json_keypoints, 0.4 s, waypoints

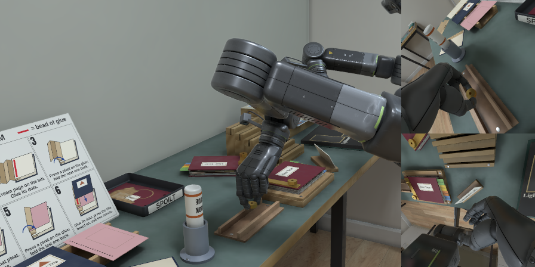R 417 -279 181, -69 71 -12, 17 0 -99, 26, tips 16 26 125, 21 67 126, 4 67 125, -12 68 121, -27 69 110. L 414 200 47, 1 0 -100, -18 -98 0, 9, tips 15 -30 124, 16 -64 125, 7 -44 64, -10 -41 56, -22 -42 51. Base. Camera -93 1082 495, 57 -78 -26, -82 -57 -6
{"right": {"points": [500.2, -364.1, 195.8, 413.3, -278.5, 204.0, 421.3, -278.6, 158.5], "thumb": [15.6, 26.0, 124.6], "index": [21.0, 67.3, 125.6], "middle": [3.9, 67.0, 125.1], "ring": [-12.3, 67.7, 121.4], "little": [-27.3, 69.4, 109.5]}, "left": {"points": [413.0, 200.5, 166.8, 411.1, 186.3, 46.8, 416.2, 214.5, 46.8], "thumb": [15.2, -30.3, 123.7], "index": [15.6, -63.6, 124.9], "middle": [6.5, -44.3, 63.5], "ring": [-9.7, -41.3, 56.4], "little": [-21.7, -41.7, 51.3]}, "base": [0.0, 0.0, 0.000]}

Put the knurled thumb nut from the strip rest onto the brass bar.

{"right": {"points": [500.0, -364.2, 195.9, 413.2, -278.6, 204.0, 421.1, -278.7, 158.5], "index": [21.0, 67.5, 125.2], "middle": [3.9, 67.1, 125.1], "ring": [-12.3, 67.4, 121.3], "little": [-27.2, 69.5, 109.5]}, "left": {"points": [430.5, 144.1, 203.8, 428.9, 134.3, 83.8, 433.5, 153.7, 83.8], "thumb": [16.1, -42.9, 119.9], "index": [17.2, -51.6, 121.7], "middle": [6.6, -45.5, 62.9], "ring": [-10.2, -43.7, 55.2], "little": [-21.4, -41.9, 51.0]}}
